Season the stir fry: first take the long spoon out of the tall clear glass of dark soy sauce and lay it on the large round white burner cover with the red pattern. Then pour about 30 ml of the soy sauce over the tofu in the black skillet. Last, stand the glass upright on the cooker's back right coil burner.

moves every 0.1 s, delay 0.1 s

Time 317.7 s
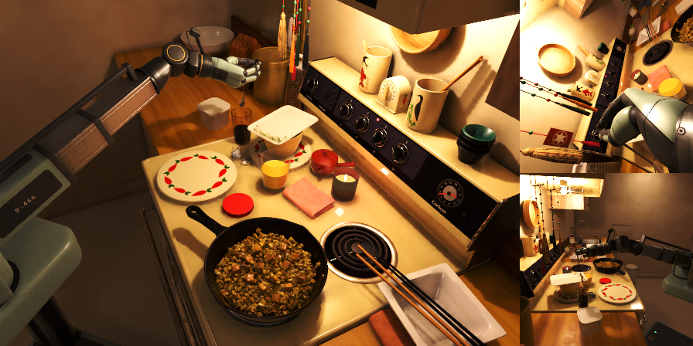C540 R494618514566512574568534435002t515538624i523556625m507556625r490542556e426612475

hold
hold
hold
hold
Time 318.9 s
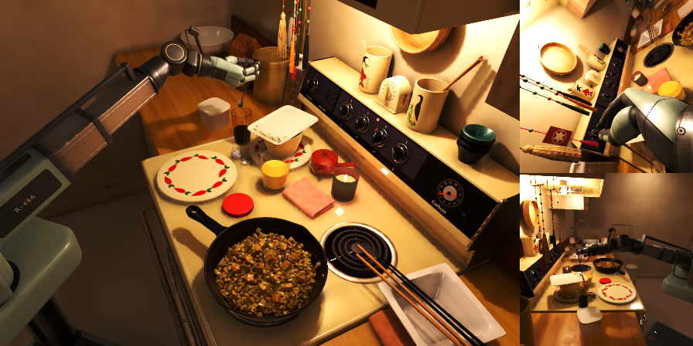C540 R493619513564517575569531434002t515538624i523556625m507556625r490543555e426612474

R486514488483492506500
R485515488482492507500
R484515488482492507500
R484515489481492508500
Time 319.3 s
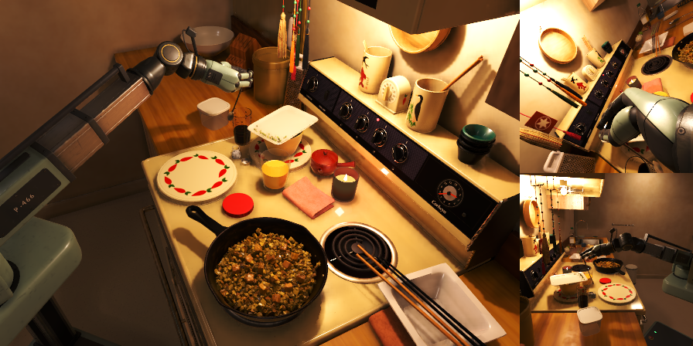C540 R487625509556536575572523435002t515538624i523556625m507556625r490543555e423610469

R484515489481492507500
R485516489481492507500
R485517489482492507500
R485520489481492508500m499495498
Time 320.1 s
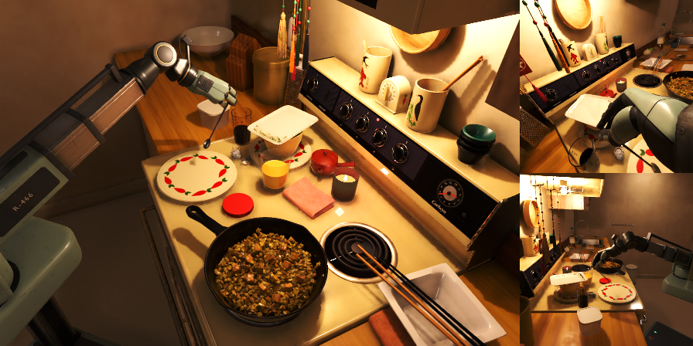C540 R475641502532576556582508443002t515538624i523556625m506555625r490543555e420610467

R484531490481493508500
R484531490481493508500
R485531490481492507500
R485531490481492507500
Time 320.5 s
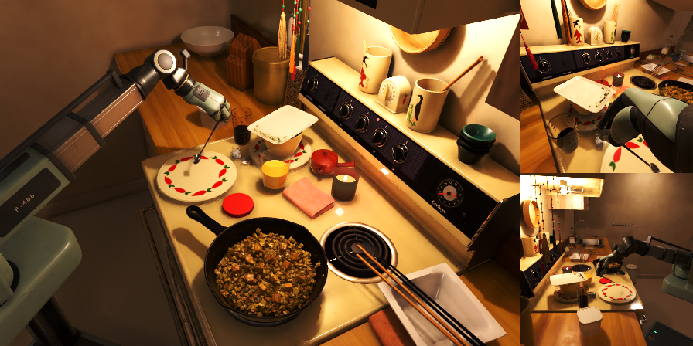C540 R468653498519590539586503450002t515538624i523556625m506555625r490543555e419615469

R485531491481492507500
R485532491482492508500
R485531491483492507500
R487530492484493506500
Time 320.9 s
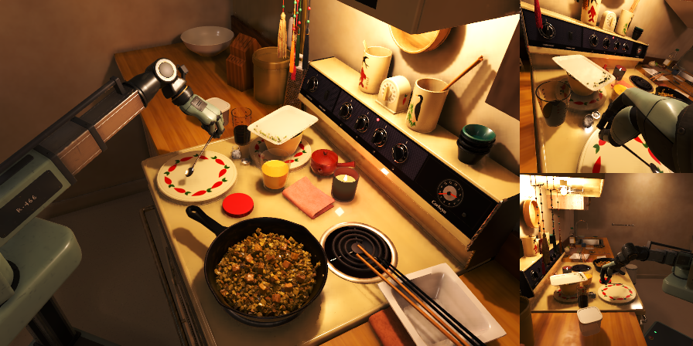C540 R462665494508598518591500459002t515538624i523556625m506555625r490543555e417621472

R489527494487495505500
R493524496491497504500
R496521496495498503500
R499517497
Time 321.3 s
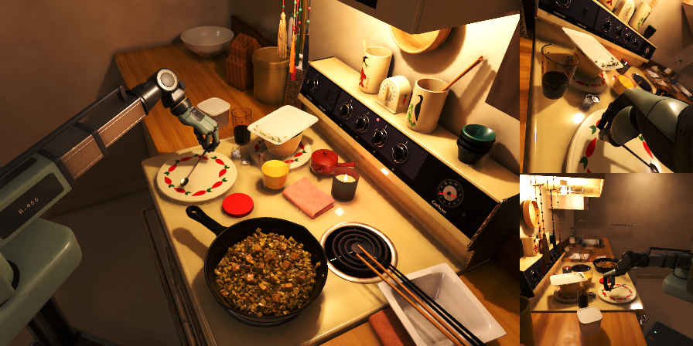C540 R457676491501600501594500465002t515538624i523556625m506555625r490543555e416629475

R500513498
R501509499
R500506499
hold
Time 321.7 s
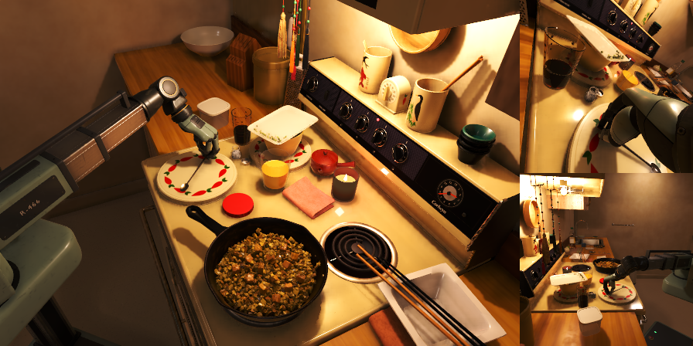C540 R457682491499600499594500466002t515538624i523556625m506555625r490543555e416634476

R500500499
hold
R501499499
hold
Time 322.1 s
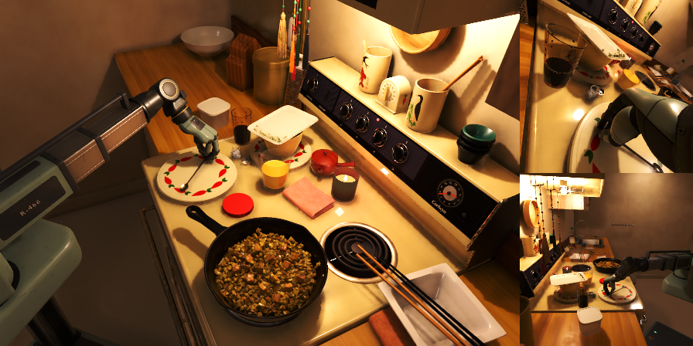C540 R457683491499600499594500466002t515538624i523556625m506555625r490543555e416635476

Rt501507498i500497499m500496498
Rt500502500i500499500m500499500
Rt500499500i500501500m500501500
hold
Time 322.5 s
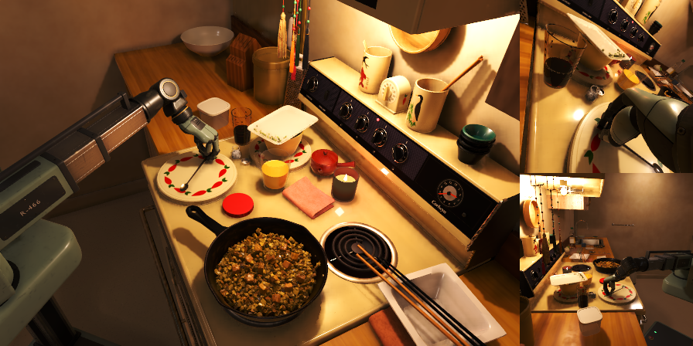C540 R457683491499600499594500466003t515537624i524556625m506555625r490543555e416635476

Ri500501500m500501500
Rt500499500i500501500m500501500
Rt500497500i500503500m500503500
Rt500494500i500506500m500506500r500499503
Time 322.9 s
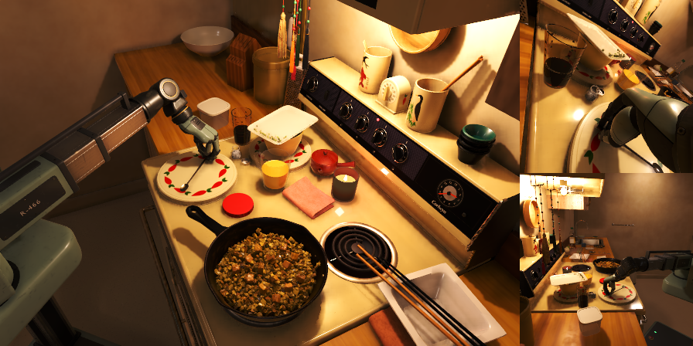C540 R457683491499600499594500466006t515536624i524557625m506557625r490543555e416635476

Rt500495500i500505500r500499505
Rm500504500r500499506
Rr500499505
Rr500499505
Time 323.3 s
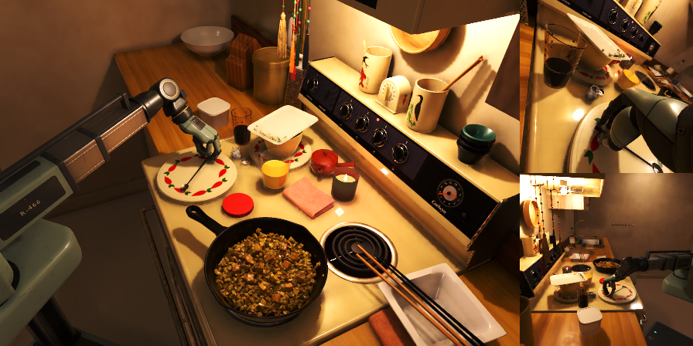C540 R457683491499600499594500466017t515531624i524563625m506563625r490542560e416634476

Rt500499500i500502500m500501500r500499504
R500496499t500495500i500505500m500505500r500499503
R500491499t500492500i500508500m500508500
R501485499501501499500t500489500i500510500m500510500
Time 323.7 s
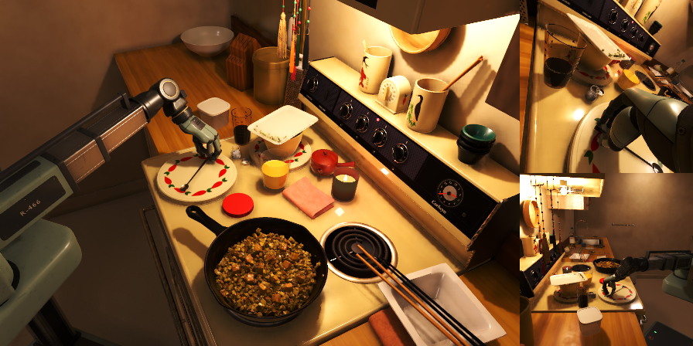C540 R457683491499600499594500466020t515529624i524565625m506564625r490541565e416634476

R501481500503502498500t500489500i500511500m500511500
R502479501506504495500t500488500i500511500m500511500
R502478502509505493500t500488500i500511500m500511500
R502481503512507491500t500488500i500511500m500511500
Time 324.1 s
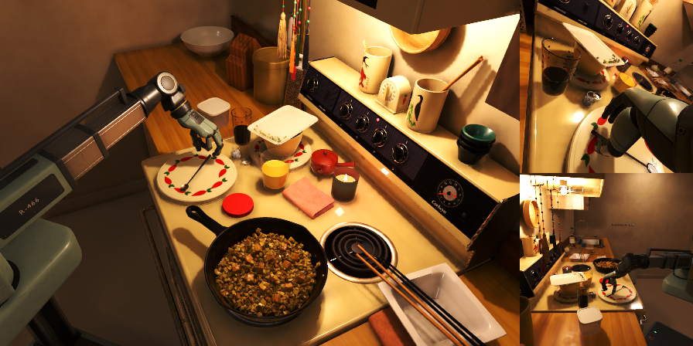C540 R457677491502600503593499464046t515517624i524577625m506578625r490540566e415630475

R502484504514508490500t500489500i500511500m500511500
R503486506515509489500t500489500i500511500m500512500
R503486506516510488500t500491500i500509500m500509500
R503487506516510488500
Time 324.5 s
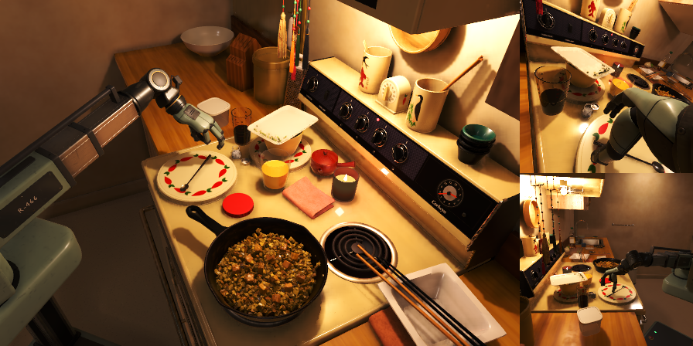C540 R458671494515597518589494455074t515502625i524591625m506592625r490540566e411628473

R503488505516510488500
R504490507516509488500
R504493508516509488500
R504497509516510488500
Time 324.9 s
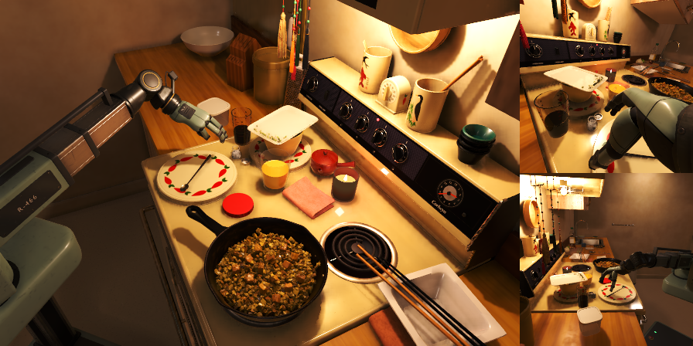C540 R460666497533588533581492442085t515497625i524597625m506597625r490540566e407629471

R505501509516510488500
R506503510516510488500
R506504511515509488500
R505504511515510488500
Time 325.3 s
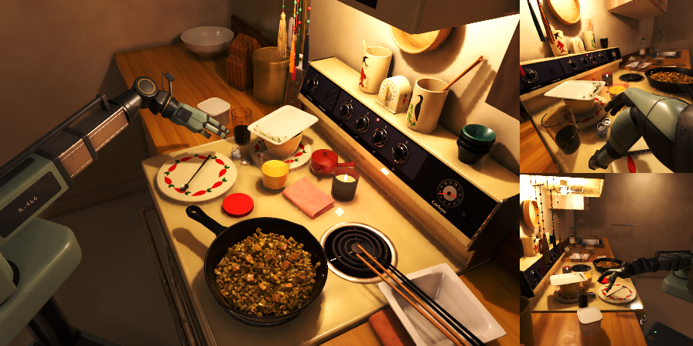C540 R462665501550574545572493431085t515497625i524597625m506597625r490540566e403635473

R505504511516509489500
R505504510515509490500
R505504509513508491500
R504503507509506493500
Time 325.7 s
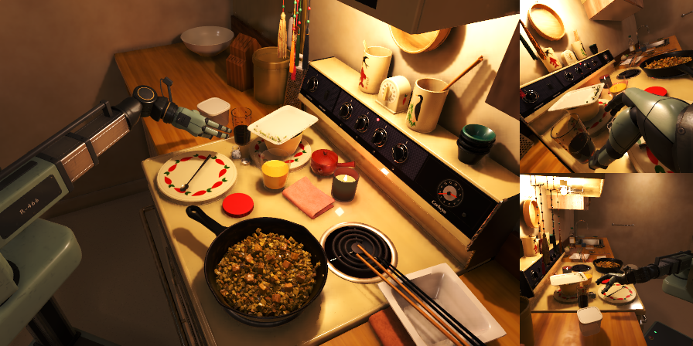C540 R465666506565557551563497422085t515497625i524597625m506597625r490540566e402643478

R503501504506504495500
R502500501
hold
hold
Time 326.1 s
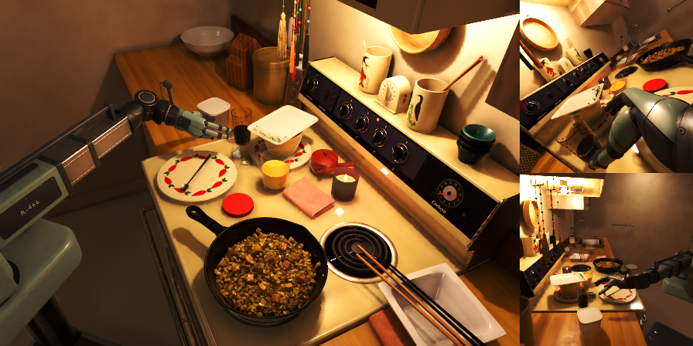C540 R466667508572547551558500418085t515497625i524597625m506597625r490540566e401647481

hold
R503501501
R507503503
R513506508
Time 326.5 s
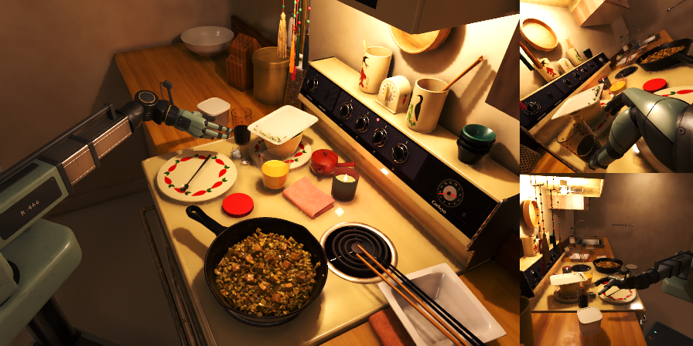C540 R466667508572547551558500418085t515497625i524597625m506597625r490540566e401647481

R518509511
R522510515
R524511516
R523508515
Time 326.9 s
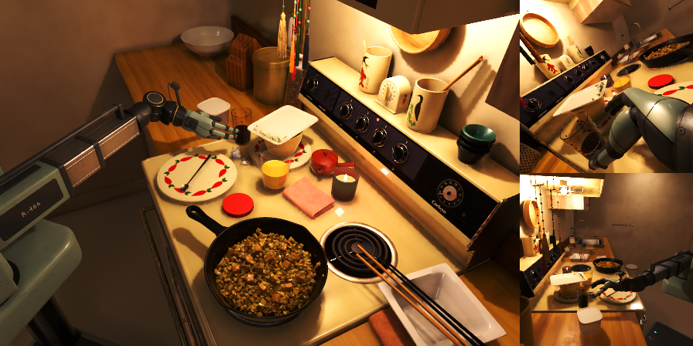C540 R472670512572547551558500418085t515497625i524597625m506597625r490540566e407649486

R521505513t500501500i500498500m500498500
R517502510501500500500t500504500i500495500m500495500
R513501508i500495500
R509500505t500504500
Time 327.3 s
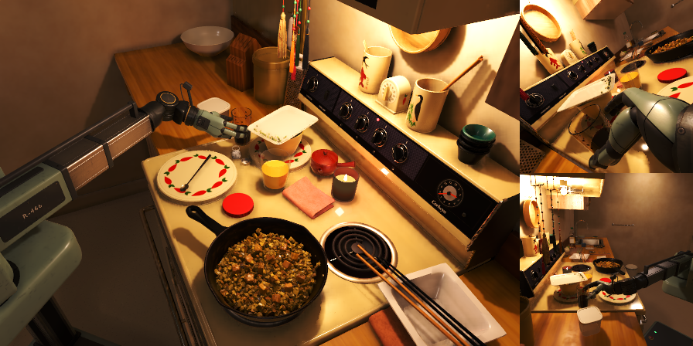C540 R480673518572547551558500418082t515498625i524595625m506595625r490540566e414652491

R506499503m500498500
R504499501t500509501i500495501m500495500r500500498
Rt500499500i500499500m500499500r500500501
Rt500504500i500497500m500498500r500500499
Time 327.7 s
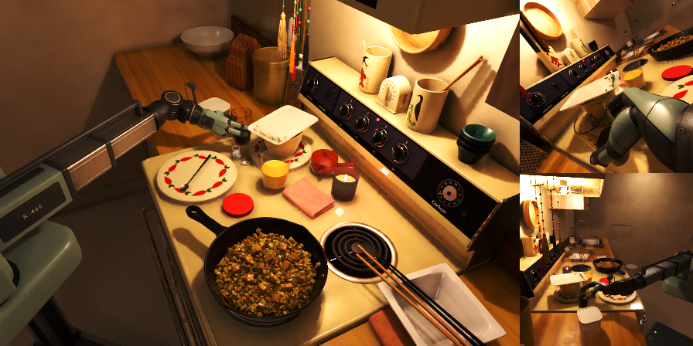C540 R482673520572547551558500418073t515503625i524591626m506590625r490540566e416652493

R500499499t500497499i500501499m500499500r500500501
Rt500502500i500497500m500495500
Rt500503500i500495500m500495500
Rt500504500m500495500
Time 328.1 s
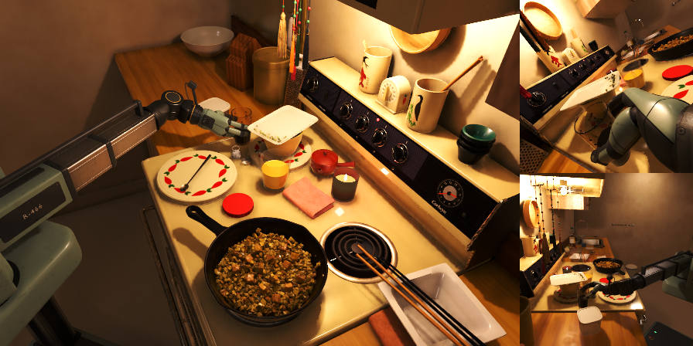C540 R482673520572547551558500418069t515504625i524589625m506588625r490540566e416652493

Ri500495500m500495500
Rt500498500i500495500m500495500
Ri500495500m500495500
Ri500500499m500495500
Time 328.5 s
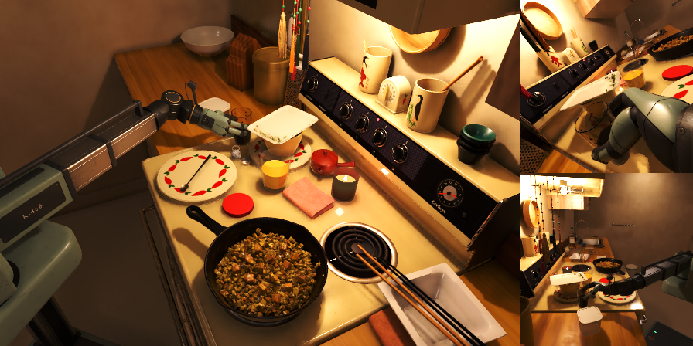C540 R482673520572547551558500418060t515507625i524582625m506581625r490540566e416652493

Ri500502500m500495500
Ri500499500m500499500
Rt501509500i500494500m500497499r500500499
Rt501517499i499490499m500494498r500500497
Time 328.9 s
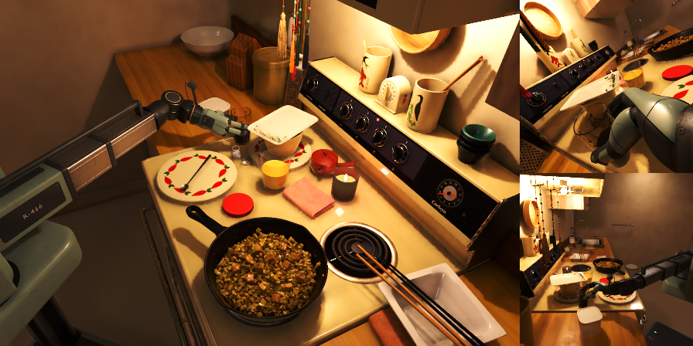C540 R482673520572547551558500418061t515504625i524582625m506577626r490540566e416652493

Rt501521499i499490499m500491498
R500497498m500491498r500500497
R500494499t501521498i499488498m500488497r500500497
R499487499
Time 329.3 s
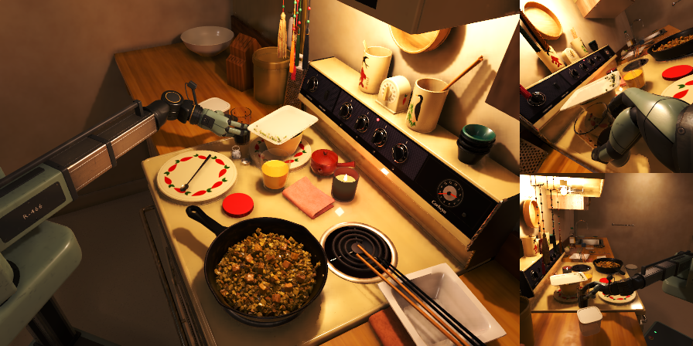C540 R482673520572547551558500418056t515507625i524578625m506577625r490540563e416652493

R498479499r500500497
R496469497t503521498i499490499r500501497
R494460496
R492453494
